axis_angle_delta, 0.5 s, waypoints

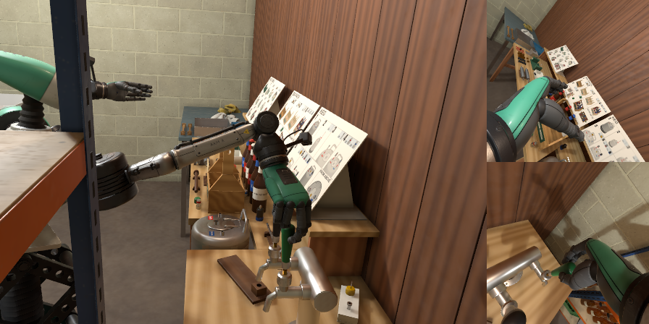R 359 -736 1119, -1 1 -100, -16 -99 -1, 19, tips 17 30 124, 23 62 125, 6 65 125, -10 40 60, -21 40 54. L 474 147 1277, 72 -69 -8, -69 -72 2, 96, tips 15 12 123, 21 -106 124, 4 -106 125, -13 -107 122, -28 -104 102. Base. Camera -180 -1202 1494, 62 72 -31, 77 -64 6

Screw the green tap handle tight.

right position: 0.2 -0.1 0.2; rotation: -0.05 0.00 -1.00 11.0; gripper: 2.4; thumb: -0.1 -0.3 0.0; index: 0.1 0.3 0.0; middle: 0.1 0.4 0.0; ring: 0.0 0.1 0.1; little: 0.0 0.0 0.0
left position: 0.0 -0.1 0.0; rotation: 0.39 0.26 -0.88 0.1
base: 0.0 0.0 0.0
